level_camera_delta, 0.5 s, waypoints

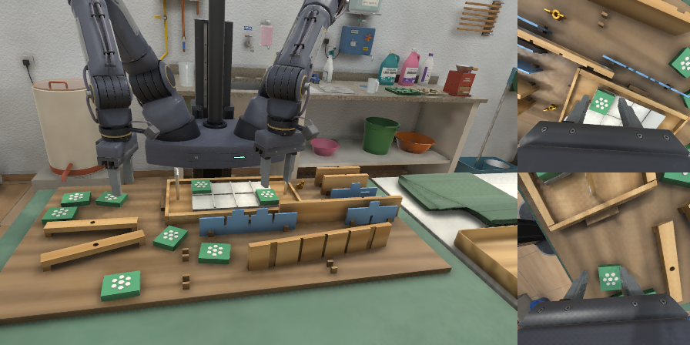R -305 393 697, 0 100 0, -6 0 -100, 58. L 67 342 679, 0 100 0, -85 0 -53, 54. Base. Camera 452, 3 43 90, 100 -7 0

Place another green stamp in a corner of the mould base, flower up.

R497506498500502500500 L539463431500406500504 B500500500
